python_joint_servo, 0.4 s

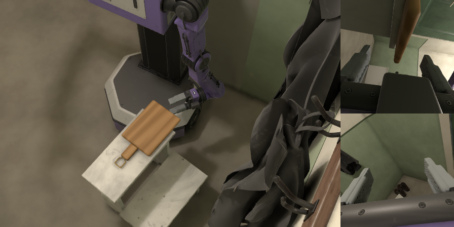R joints 142 91 62 106 124 51 -35, 539 -332 1215, 69 69 -20, 63 -72 -29, 94. L joints 8 5 -19 26 -145 -143 -34, 177 216 501, 78 -62 -1, 1 -1 100, 94. Torso joints 700. Camera 958 698 2366, -36 -23 -90, -48 88 -3
right.servo_j([2.471, 1.592, 1.087, 1.859, 2.172, 0.896, -0.612])
right.gripper.move(0.094)
left.servo_j([0.145, 0.084, -0.327, 0.460, -2.539, -2.497, -0.600])
left.gripper.move(0.094)
torso.move(0.700)

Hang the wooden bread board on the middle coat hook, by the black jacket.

right.servo_j([2.471, 1.592, 1.087, 1.859, 2.171, 0.896, -0.611])
left.servo_j([0.109, 0.083, -0.350, 0.399, -2.550, -2.477, -0.615])
